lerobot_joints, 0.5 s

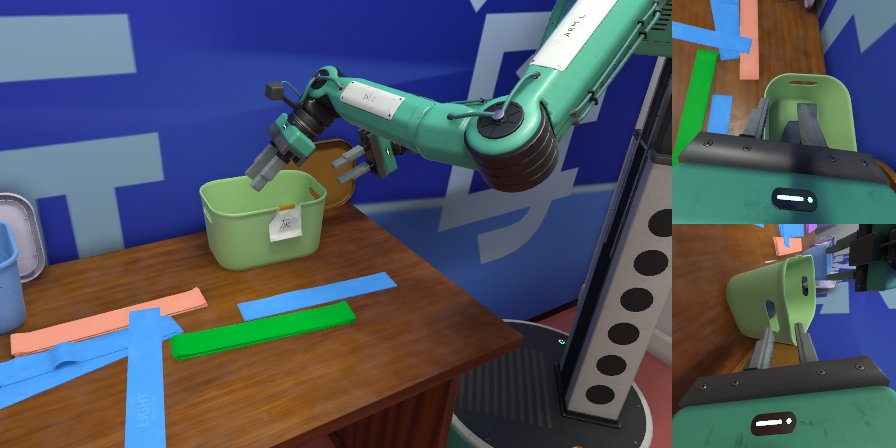R joints 8 -2 -46 86 -3 -25 99, 544 170 147, 69 62 -38, 28 25 93, 28. L joints 31 40 -49 96 8 -76 -102, 662 350 189, 58 35 -73, 54 -84 2, 40. Torso joints 806. Camera 313 1194 593, 20 -86 -48, -97 -25 5
{"right_j1.pos": 8.0, "right_j2.pos": -1.5, "right_j3.pos": -45.8, "right_j4.pos": 85.6, "right_j5.pos": -3.5, "right_j6.pos": -24.6, "right_j7.pos": 98.9, "right_grip.pos": 26, "left_j1.pos": 31.2, "left_j2.pos": 40.5, "left_j3.pos": -49.2, "left_j4.pos": 95.5, "left_j5.pos": 7.5, "left_j6.pos": -76.2, "left_j7.pos": -101.5, "left_grip.pos": 36, "t1.pos": 805.7}

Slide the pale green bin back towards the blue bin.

{"right_j1.pos": 5.9, "right_j2.pos": 0.4, "right_j3.pos": -45.7, "right_j4.pos": 90.0, "right_j5.pos": -3.3, "right_j6.pos": -26.1, "right_j7.pos": 98.5, "right_grip.pos": 26, "left_j1.pos": 28.7, "left_j2.pos": 39.1, "left_j3.pos": -48.5, "left_j4.pos": 93.9, "left_j5.pos": 0.1, "left_j6.pos": -78.8, "left_j7.pos": -92.7, "left_grip.pos": 36, "t1.pos": 805.8}
